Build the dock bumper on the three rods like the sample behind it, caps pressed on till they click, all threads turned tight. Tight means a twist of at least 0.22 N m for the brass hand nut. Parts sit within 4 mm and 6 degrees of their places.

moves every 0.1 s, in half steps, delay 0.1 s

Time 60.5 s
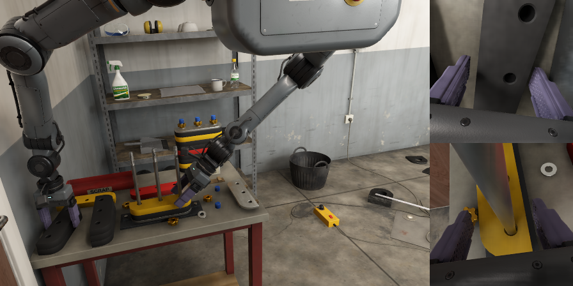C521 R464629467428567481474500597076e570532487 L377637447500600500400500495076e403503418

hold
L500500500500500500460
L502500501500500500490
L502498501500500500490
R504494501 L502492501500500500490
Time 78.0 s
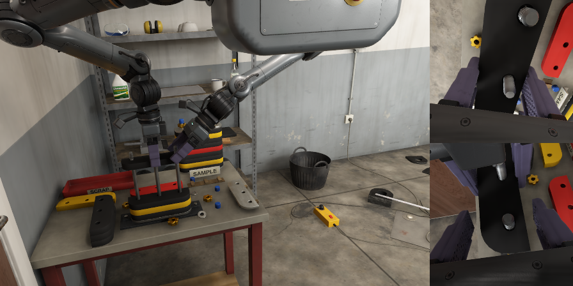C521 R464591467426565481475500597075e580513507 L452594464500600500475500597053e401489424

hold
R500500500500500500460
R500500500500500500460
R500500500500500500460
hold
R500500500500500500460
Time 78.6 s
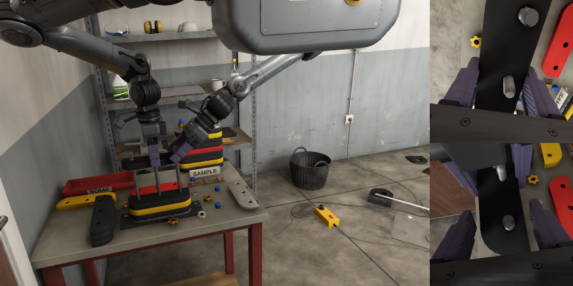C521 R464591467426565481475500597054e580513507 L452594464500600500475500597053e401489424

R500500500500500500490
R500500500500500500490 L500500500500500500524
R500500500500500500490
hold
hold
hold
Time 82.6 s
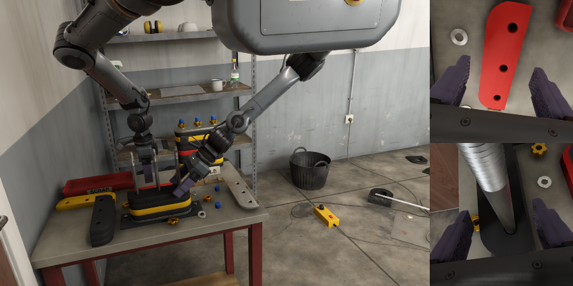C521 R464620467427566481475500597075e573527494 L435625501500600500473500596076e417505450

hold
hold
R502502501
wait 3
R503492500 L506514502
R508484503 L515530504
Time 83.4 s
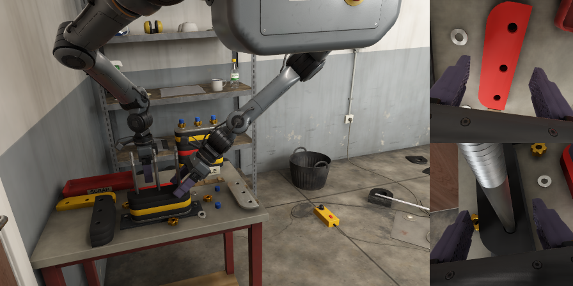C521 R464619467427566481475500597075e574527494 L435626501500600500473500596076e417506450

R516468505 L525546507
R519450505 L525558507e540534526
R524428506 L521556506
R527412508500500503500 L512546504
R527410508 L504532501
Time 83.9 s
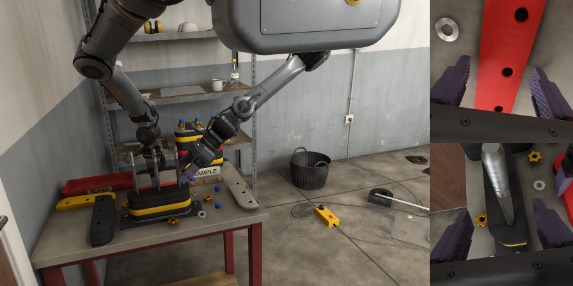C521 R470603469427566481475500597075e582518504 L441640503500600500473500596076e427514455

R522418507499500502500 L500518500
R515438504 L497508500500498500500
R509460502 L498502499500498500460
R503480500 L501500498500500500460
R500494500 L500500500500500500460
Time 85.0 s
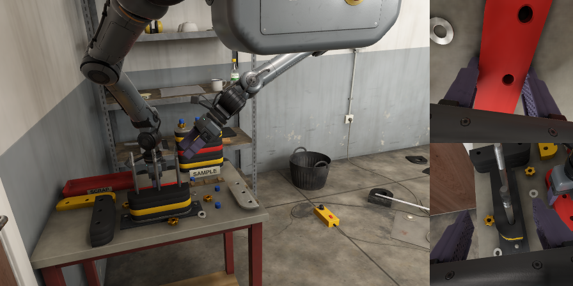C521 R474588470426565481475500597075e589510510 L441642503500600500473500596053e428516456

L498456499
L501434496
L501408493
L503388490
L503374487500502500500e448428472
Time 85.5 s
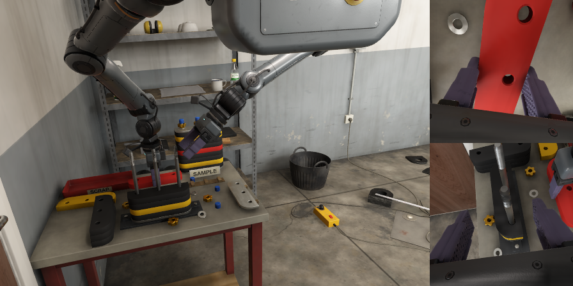C521 R474588470426565481475500597075e589510510 L441624501500600500473500596053e416504450

L504370485e454426472
L505368484e461432469
L505370481e467440467
L508380471e471446462
L514398455498502499500
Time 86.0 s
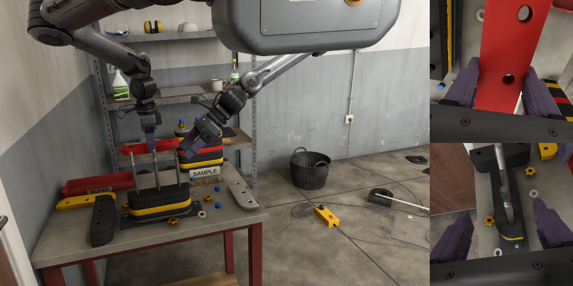C521 R474588470426565481475500597075e589511510 L442589496500600501474499596053e405486440

L522426433
L526456414
L530488402
L530510402
L524520420
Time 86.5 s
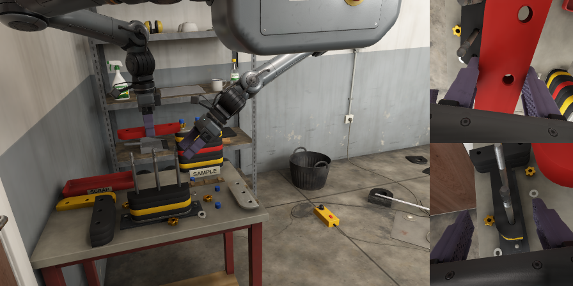C521 R474588470426565481475500597075e589511510 L449576475500600501474499597053e400482425

L517522445
L509518472
L504512488
L500506497
hold
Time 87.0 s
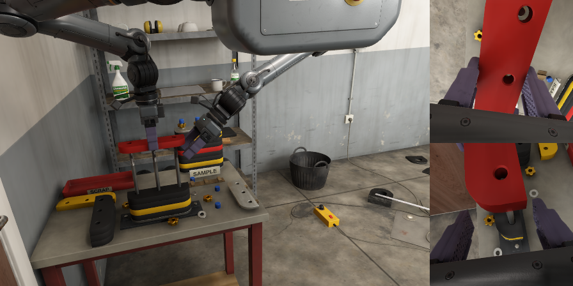C521 R474588470426565481475500597075e589511510 L452581464500600500474500597053e399484422

hold
hold
L500500500500502500500
L500502500
L500506500e501496506
L500508500
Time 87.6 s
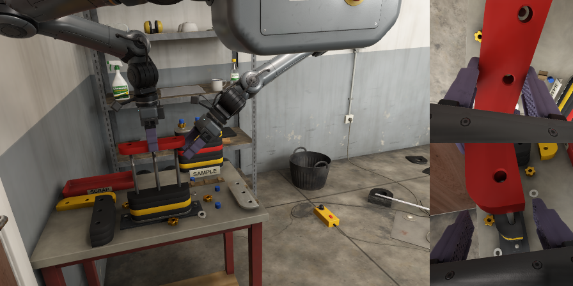C521 R474588470426565481475500597075e589511510 L452582464500600500475500597053e399484422

L500510500
L500510500
L500510500
L500498500
hold
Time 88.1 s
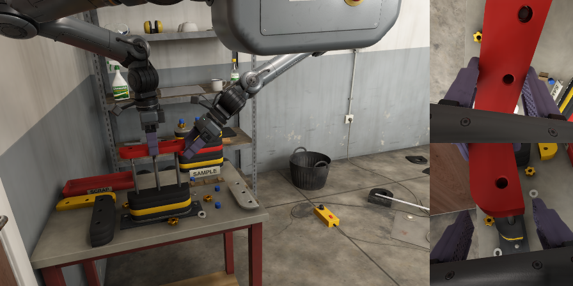C521 R474588470426565481475500597075e589511510 L452584464500600500475500597053e399485422

hold
L500498500
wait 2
L498500499
L497502498
L498502496
L501502496
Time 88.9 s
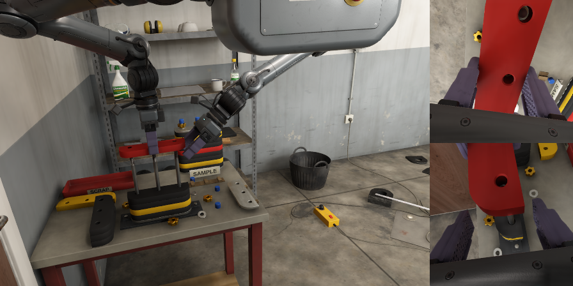C521 R474588470426565481475500597075e589511510 L452583464501600501475500597053e399484422

L504502498
L504504501
L503504502
L498500503
L497500500
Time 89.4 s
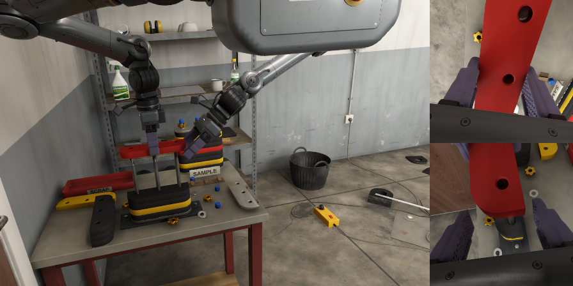C521 R474588470426565481475500597075e589511510 L452584464500600500475500597053e400485423

L497500498
L500500497
hold
L503498500
hold
hold
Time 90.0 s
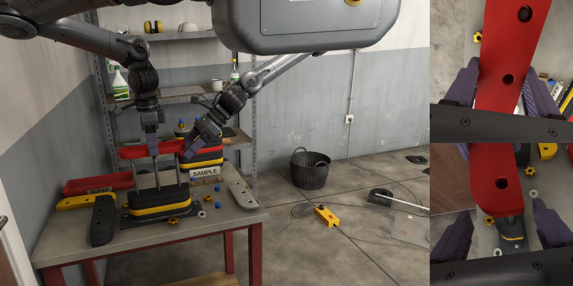C521 R474588470426565481475500597075e589511510 L452584464500600500475500597053e400485423

hold
R494502498 L500504500
R488502496 L500510500
R479504494 L498518499
R473508492 L500526500
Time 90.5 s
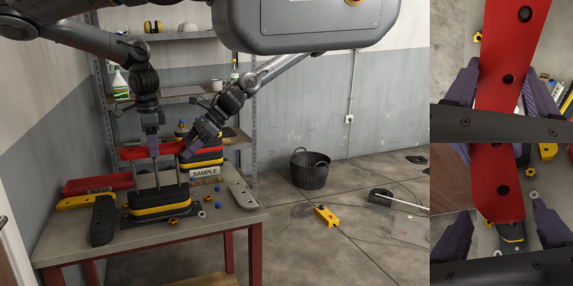C521 R471589469426565481475500597075e586511510 L452587464500600500475500597053e400486423

R469508491 L500528500
R471508492 L500526500
R476506494 L498520499
R485504496 L500514500
R493500499
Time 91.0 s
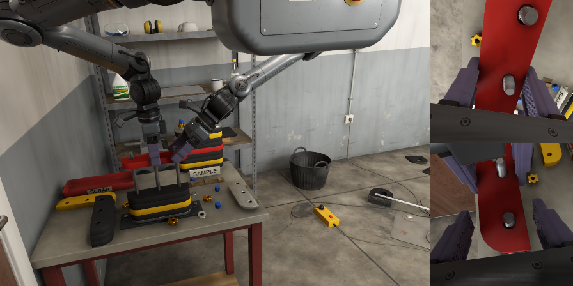C521 R465591467426565481475500597075e580513507 L452593464500600500475500597053e401489424

hold
hold
R498500499500500500460
R500500500500500500460
R500500500500500500460
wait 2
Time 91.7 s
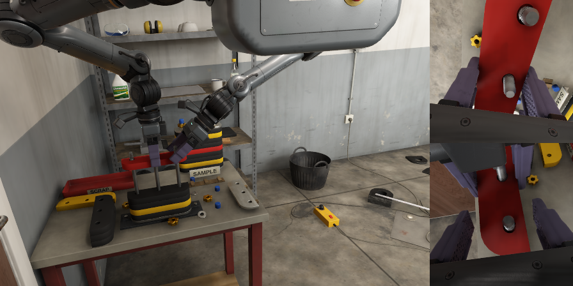C521 R464591467426565481475500597064e579513507 L452594464500600500475500597053e401489424

R500500500500500500460
R500500500500500500460
R500500500500500500490
R500500500500500500490 L500500500500500500524
R500500500500500500490
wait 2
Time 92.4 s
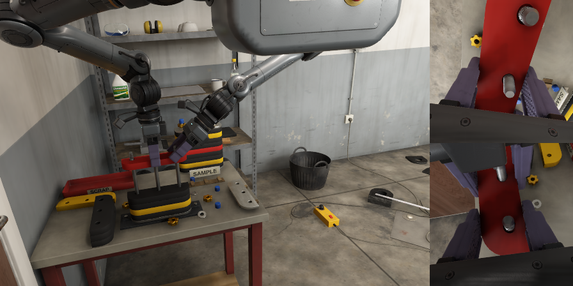C521 R464591467427565481475500597052e579513507 L452594464500600500475500597058e401489424

hold
hold
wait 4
R498496499
hold
hold
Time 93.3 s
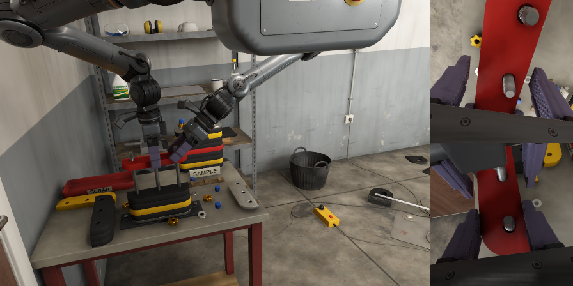C521 R464591467427566481475500597053e579513507 L452594464500600500475500597076e401489424

hold
R500500500500500500500 L500484500
R500502500501500498500 L498466499
R498510499501500496500 L485452493500492500500
R498522499501500496500 L471446488500478500500
R497534498 L448446480500462500500
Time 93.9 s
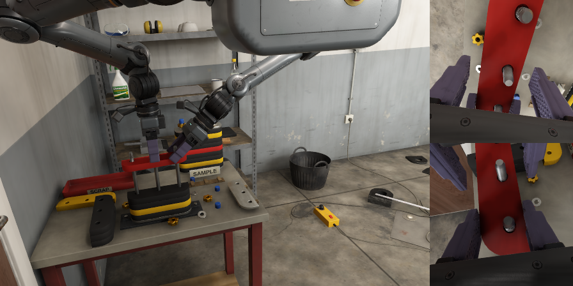C521 R464592467429568482475500597053e577513506 L450585463500600500470500596076e399484419

R498546499 L430458473498448499500
R497556498500500497500 L415488467497432500500
R497554500 L412520467500422500500
R498554499 L417554466500418500500
R498548499 L426578471499416502500
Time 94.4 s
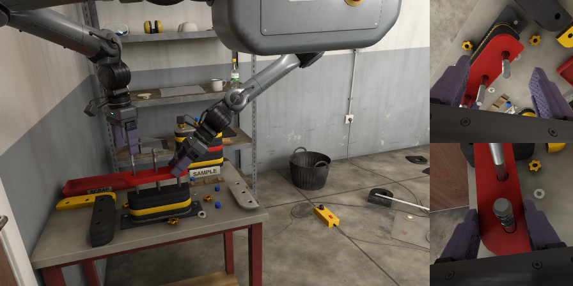C521 R464606467430568481475500597056e575521500 L429582456501600500421500561076e398479398

R498538499499500504500 L434594477500416500500
R500528500 L440600476502420501500
R500516500499500504500 L446594478500428503500
R499508502499500504519 L457578484500440500500e500520526
L469556488500456500500
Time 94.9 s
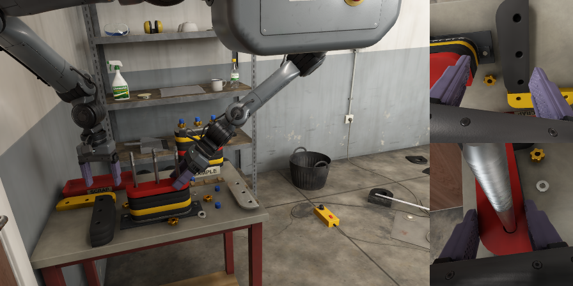C521 R464615467428567481475500597057e574525497 L413608449500600499400500491076e398484402

L478534493502472501500
L491518495502486501500
R503500500
L502500501500500500500
hold
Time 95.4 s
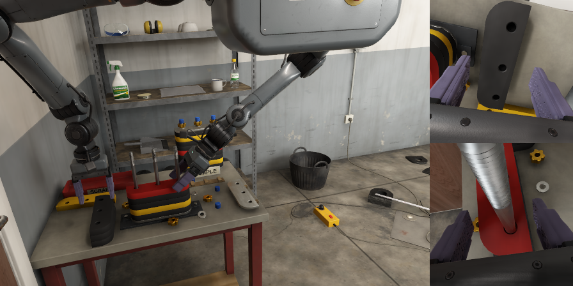C521 R464615467427566481475500597076e574525497 L409615448500600500404500472076e398486403

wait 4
R500502500
hold
hold
hold
R503494500 L498514506
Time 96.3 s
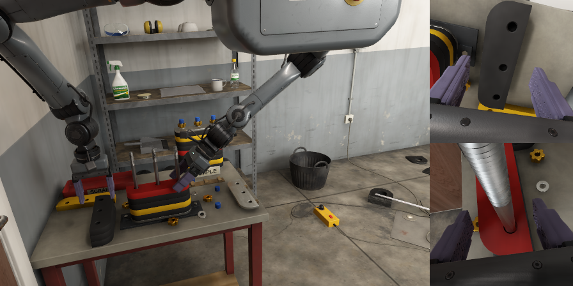C521 R464615467427566481475500597076e574525496 L409615448500600500404500473076e398486403

R506486502 L496530515
R512472507 L497546523
R518458506 L496558525
R525440507 L497556518
R529428508 L497546510
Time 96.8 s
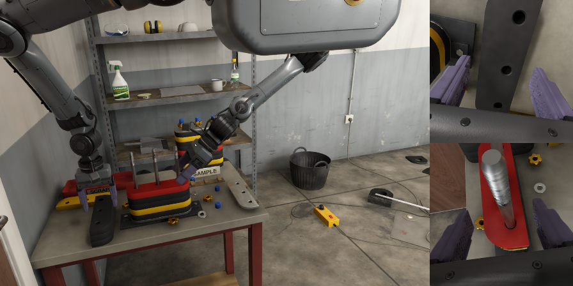C521 R468605468427566481475500597076e580520503 L408627453500600500404500473076e400494413

R527424508499500502500 L498532506e508518526
R521430506 L500518503
R518448503499500502500 L499506502
R512466501 L498502499500500500460
R504482501 L500500497500500500460
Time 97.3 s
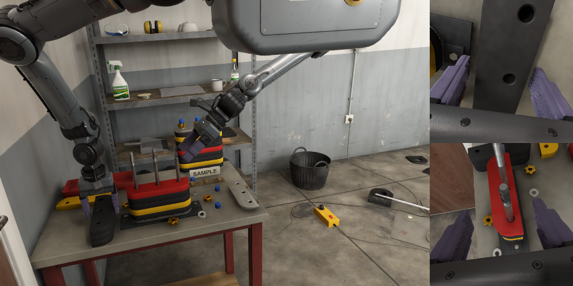C521 R474589470426565481475500597076e588511510 L408632454500600500404500472076e401497417

L500500500500500500460
hold
L500500500500500500460
L500500500500500500460
L500498500500500500490
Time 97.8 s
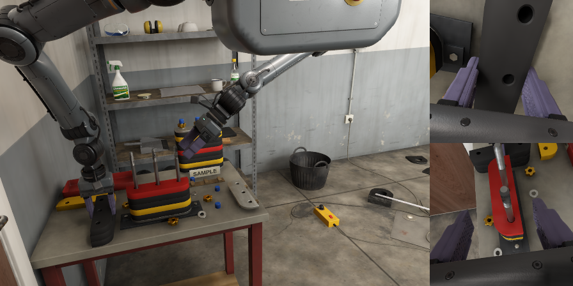C521 R474588470426565481475500597076e589511510 L408632454500600500404500472053e401497417

L500492500500500500490
L500480500500500500490
L502460501
L505438504
L510414503500508500500
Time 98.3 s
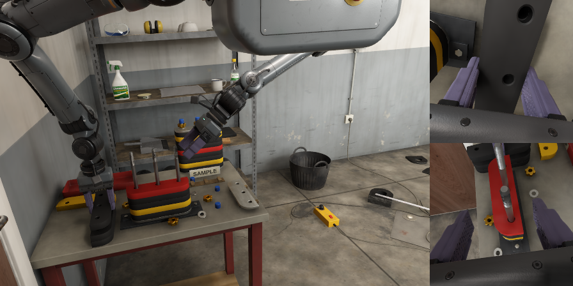C521 R474588470426565481475500597076e589511510 L408624454500600500404500472053e400492412

L515396504500518500500
L516384505500532500500
L521380506498546499500
L524380506498562499500
R500500500 L529384508500576500500
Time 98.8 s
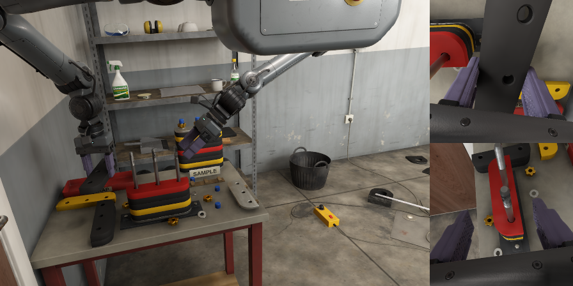C521 R474588470426565481475500597076e589511510 L414592455500600500400500509053e398479397

L544404512500580500500
L562430515498582499500
L584462522498582499500
L602486526500580500500
L606504527500576500500e498516590
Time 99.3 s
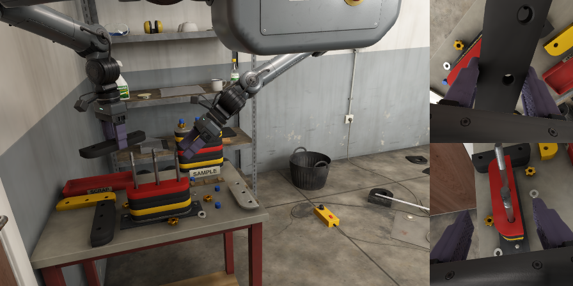C521 R474588470426565481475500597076e589511510 L433576460500600500436500577053e397479403

L600512524500568500500
L578514520500550500500
L554516512498534499500
L528512506501520498500
L510508503
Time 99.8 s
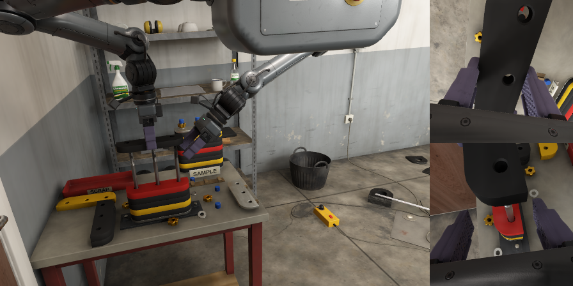C521 R474588470427565481475500597076e589511510 L452580464500600500475500597053e399483421

L503504500500500500500
hold
hold
hold
hold
L498502499
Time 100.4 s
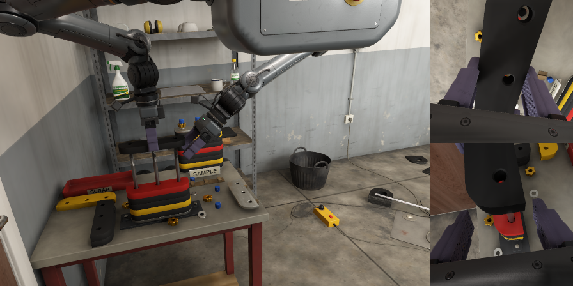C521 R474588470427565481475500597076e589511510 L452581464500600500475500597053e399484422

L498506499500502500500
L498508499
L499508502
L500508500
L500510500
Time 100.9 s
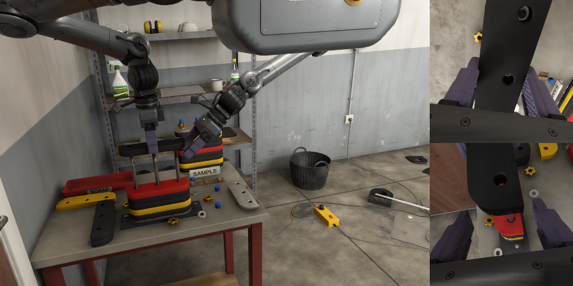C521 R474588470427565481475500597076e589511510 L452583464500600500476500597053e399484422

L500512500
L500512497
L501506498
hold
hold
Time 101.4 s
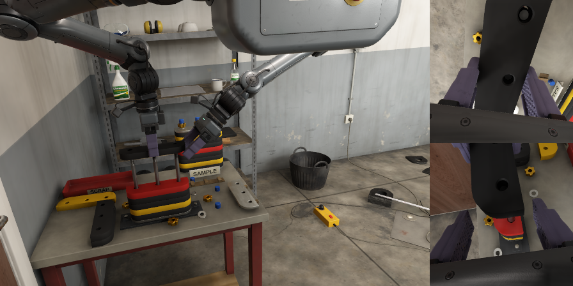C521 R474588470426565481475500597076e589511510 L452585464500600500475500597053e400485422

R494502498 L501508498
R488504496 L501516498
R481504492 L498526499
R473506492 L498532499
R469508491 L498528499
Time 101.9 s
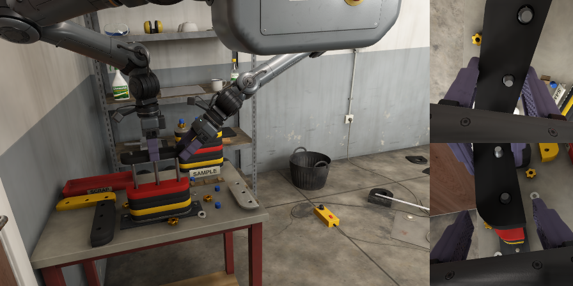C521 R470589469427565481475500597076e585512509 L452591464500600500475500597053e400488423

R471508492 L500520497
R476506494 L500510497
R484502495
hold
R498500499
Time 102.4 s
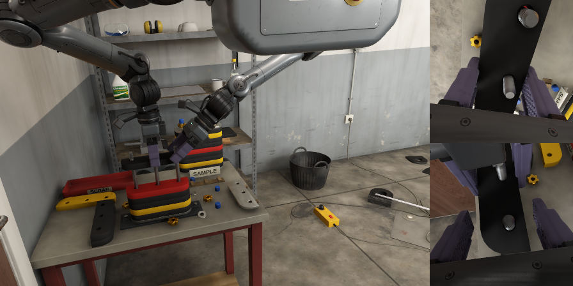C521 R464590467427565481475500597076e580513507 L452594464500600500475500597053e400489424

R500500500500500500460
R500500500500500500460
R500500500500500500460
hold
R498500499500500500460
R500500500500500500460
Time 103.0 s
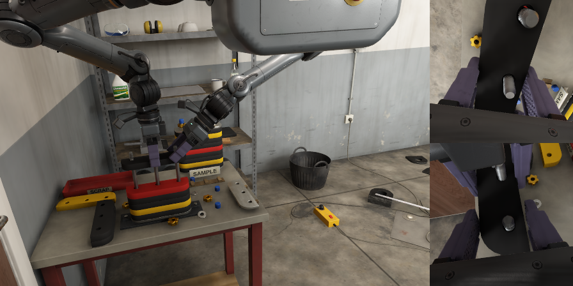C521 R464591467427565481475500597052e579513507 L452594464500600501475500597052e400489424

R498500499500500500490 L501500498499500502524
R498500499500500500490
R498500499500500500490
hold
L500500500500500500500
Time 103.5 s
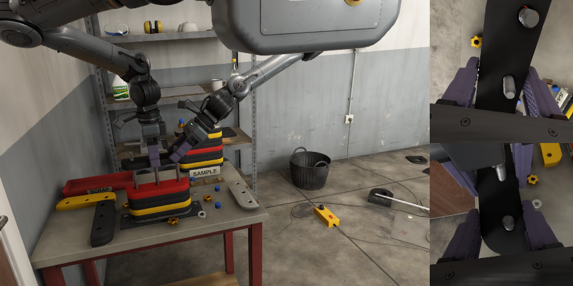C521 R464591467427565481475500597052e579513506 L452594464500600500475500597070e401489424

hold
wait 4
R498496499
hold
hold
hold
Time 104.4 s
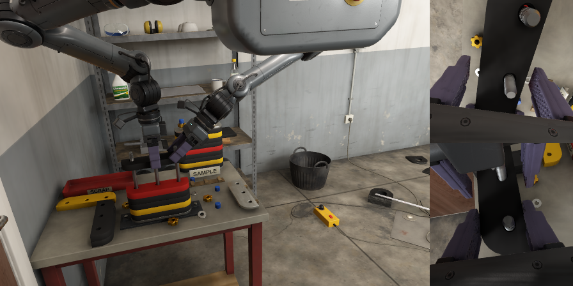C521 R464591467427566481475500597053e579513507 L452594464500600500475500597076e401489424

R498498499500500500500 L497484500
R497502498501500498500 L496468499
R497512498502500497500 L486456495500494500500
R495524496501500496500 L473450489500484500500
R495540496 L452452480500470500500
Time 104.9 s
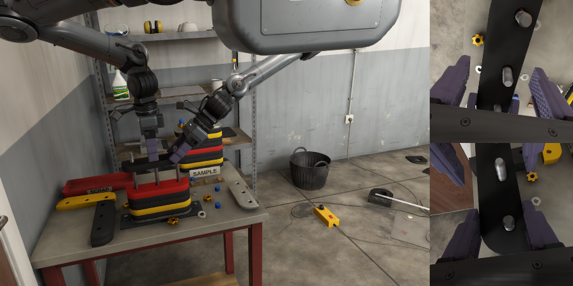C521 R464593467429568482475500597053e577514506 L449585463500600500470500595076e399485419

R495550496 L431462472498456499500
R495560496 L408478462497444500500
R494554498 L398496461499434502500
R497546498499500502500 L403518462500430500500
R497532498499500504500 L415536467500430500500
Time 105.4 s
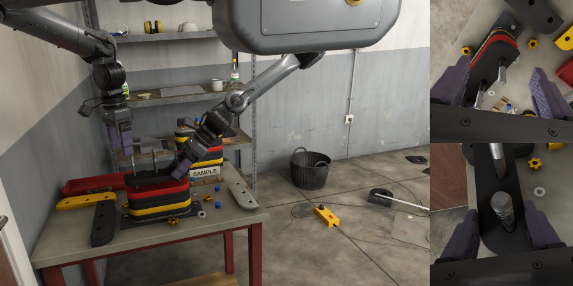C521 R464607467429568482475500597056e575521500 L426581454500600500424500565076e398477396

R496518499499500504500 L434560474500432500500
R496508499 L450582479500432500500
L463600486500430503500
L470608489500432503500
L479600491502440501500e499532547
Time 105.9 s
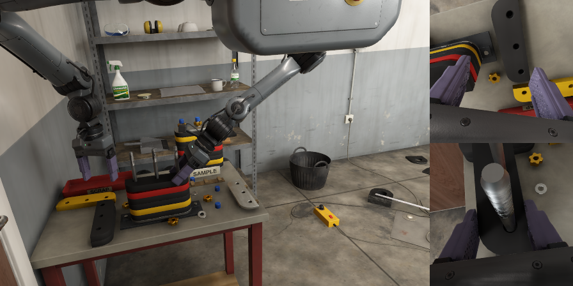C521 R464610467429568482475500597057e575522499 L412605449500600499400500504076e398482399

R496498499499500504519 L481582492500448500500
L484558498500462500500
L492538494500476500500
L495518496
L500506500502498501500
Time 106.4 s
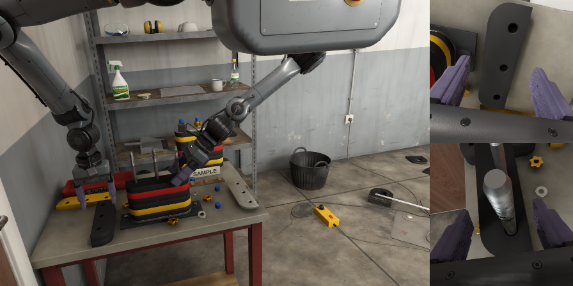C521 R463610467427566481475500597076e575523499 L409620448500600500404500473076e398488407

hold
R502500501 L500498500500500500500
hold
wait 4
R502502501
hold
